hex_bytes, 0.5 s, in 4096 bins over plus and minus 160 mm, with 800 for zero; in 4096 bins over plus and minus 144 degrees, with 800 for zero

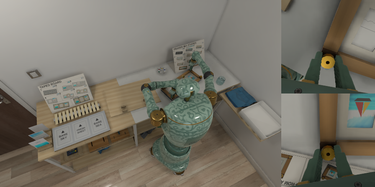R 575 1319 1285, 0 100 0, -63 0 -78, 23. L 315 1320 900, -1 100 0, 70 1 71, 23. Base. Camera 1382, -1 82 58, 100 1 0

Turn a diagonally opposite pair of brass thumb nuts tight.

7FE8048047FC801B64FFF8088008027FC7FFB91FF1800800800
